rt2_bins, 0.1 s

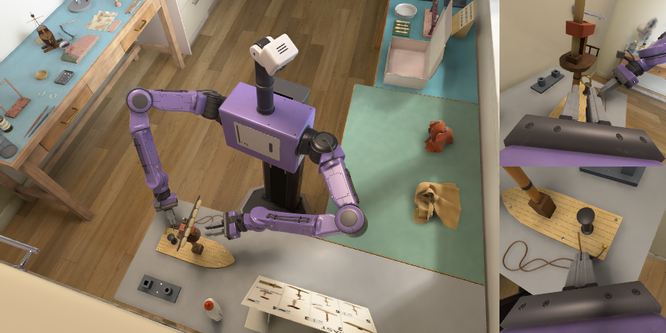R 497 -245 61, 40 41 -82, 72 -69 0, 2. L 492 -28 193, 54 -80 -26, -83 -56 0, 17. Base. Camera 768 409 1380, -43 -31 -85, -49 87 -7

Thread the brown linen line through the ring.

0 127 129 128 128 128 128 255 128 128 128 128 128 128 208 128 128 128
